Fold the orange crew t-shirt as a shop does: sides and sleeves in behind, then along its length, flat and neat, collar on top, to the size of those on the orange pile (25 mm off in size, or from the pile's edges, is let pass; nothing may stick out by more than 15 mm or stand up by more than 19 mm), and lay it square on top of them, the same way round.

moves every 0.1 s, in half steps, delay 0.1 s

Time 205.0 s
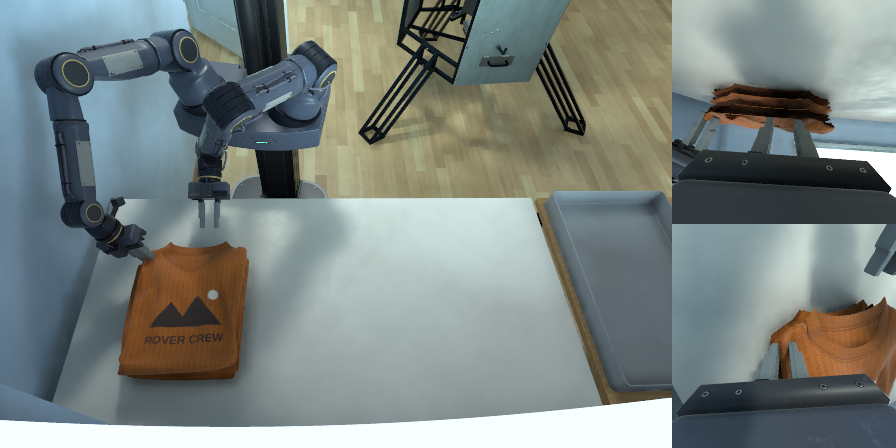C557 R377766390535594501594465503014e351662451 L416764414503547412600500503028e443670437

R501498501499500501493
hold
R501500501
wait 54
R501494501
R504486501 L500498500499500501500
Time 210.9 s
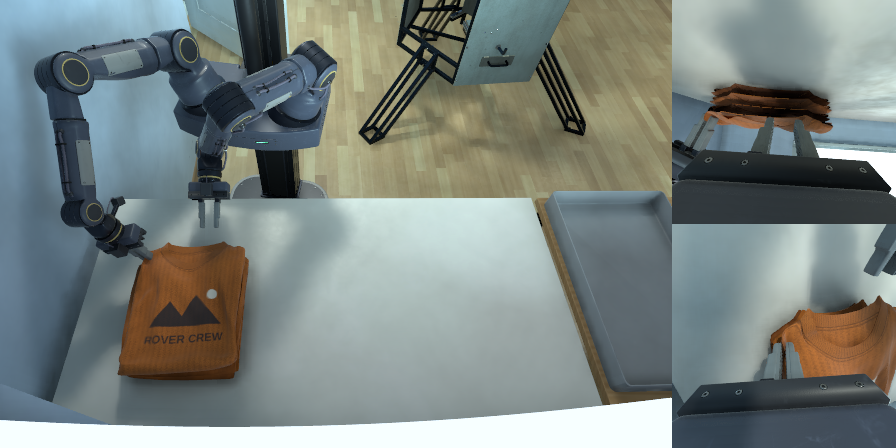C557 R377766390534594501594466504005e351661451 L416764414503547412600500503028e443670437

R507480501 L490498502
R508476500 L477498500497500500500
R507474498 L467498499496500499500
R507472498 L460496498494500500503
R508470500 L458496498494500500500
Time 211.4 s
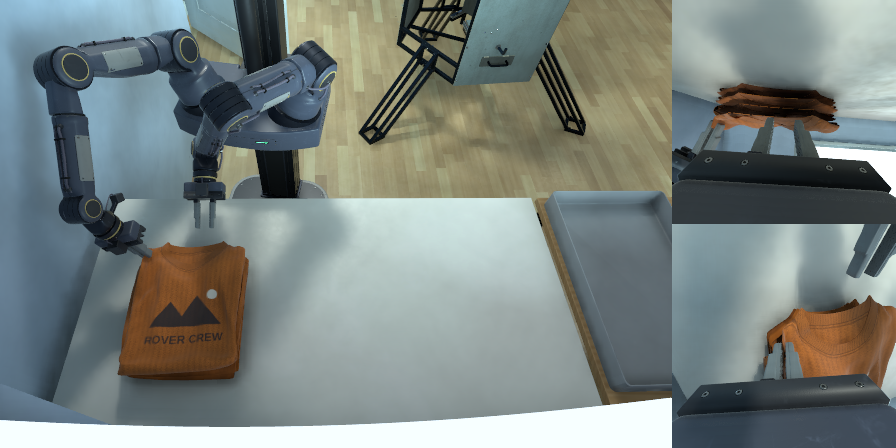C557 R378761390534594501594466504005e352658452 L411764414503546411600500503028e441671439

R511470500501500501500 L455496498494500500500e480514512
R513470498 L453494497494500500500e480518512
R513470496 L450494494494500500500
R510472496 L453494491493500502500
R510474496500500503500 L457494487494502500500
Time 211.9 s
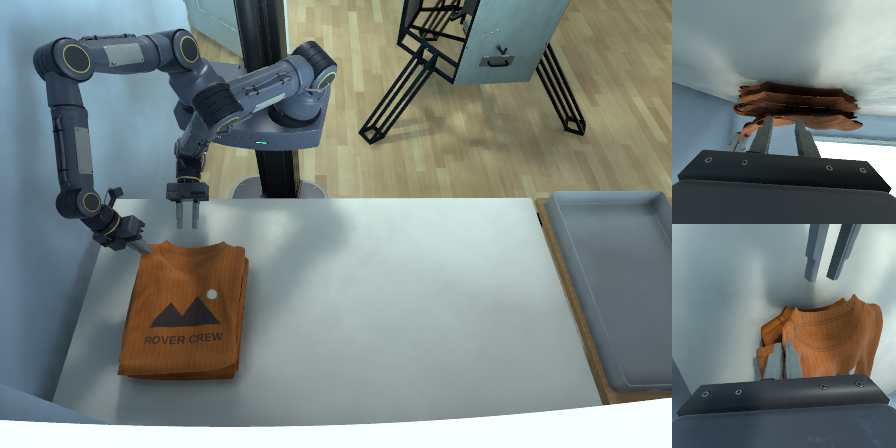C557 R380754389534594501594466503005e354654453 L399763412503541409600500504031e435674443

R510474496 L461492482494502500500
R511476497500500503500 L466492481494500500500
R508480497500500503495 L469496484
R507484498 L474496486497500500500
R506490500 L487496490
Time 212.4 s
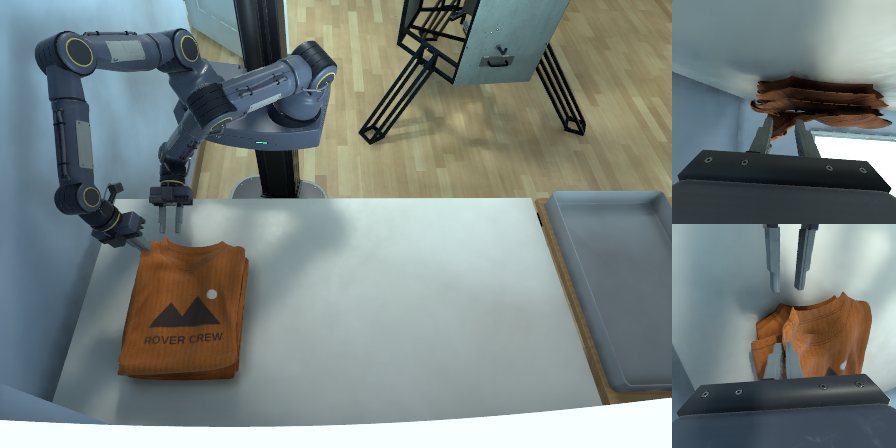C557 R382748388532595501595468503005e356651453 L388762408504537407600500504031e431678446

L497496497499502501500
hold
hold
hold
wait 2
R501494501 L500500494
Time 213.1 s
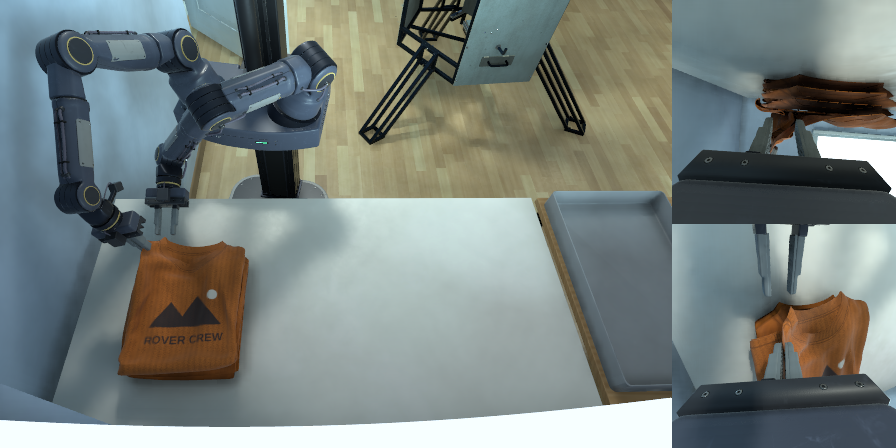C557 R383747388532595501595468503003e357650454 L387761406503536407600500503031e430678446

R503490500 L500500486500500500496
R503486500 L500498480
R503486500 L500498477500500500495
R503486500 L498498473
R503488500 L498500470
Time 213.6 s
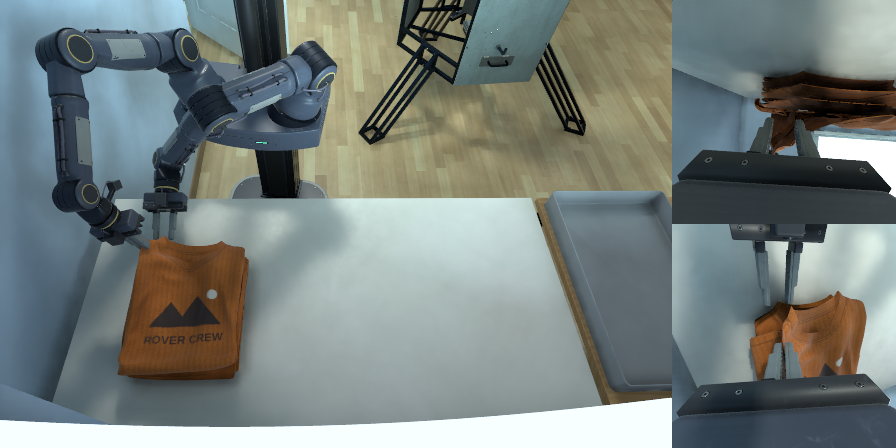C557 R383745387531595501595469503003e357649454 L386761402503536407600500503026e431678445

R503490500 L501500470
L502500472
R503498503 L502500472
L502498474
L502500480
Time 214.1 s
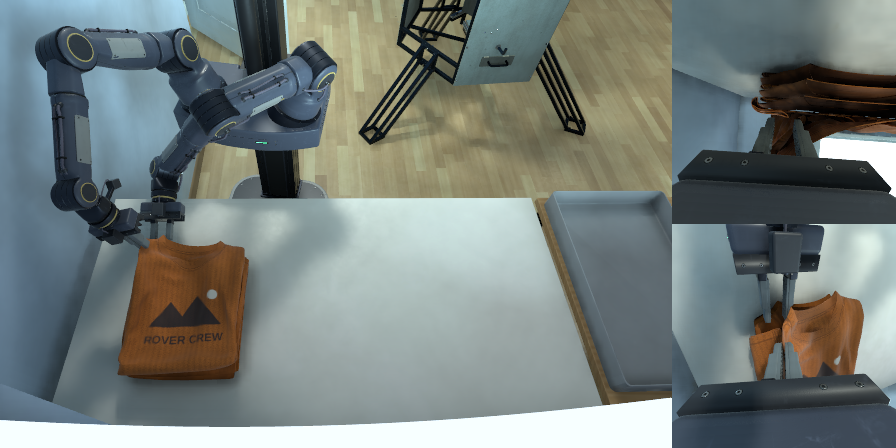C557 R383744387532595501595468503003e357649454 L386762393503536407600500503026e433679443

L502498483
hold
L503498497
hold
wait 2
L501498490
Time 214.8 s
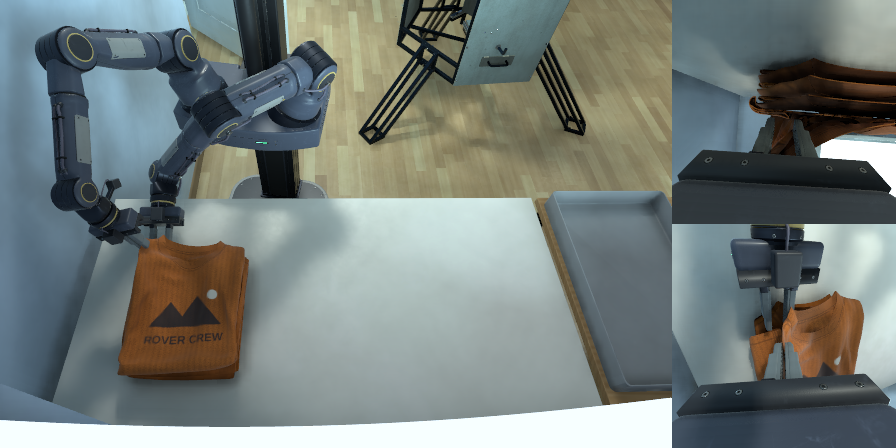C557 R383744387532595501595468503003e357649454 L386762390503536407600500503026e434680442

L504500479
L504502473
L502504477
L501504484
L503504491
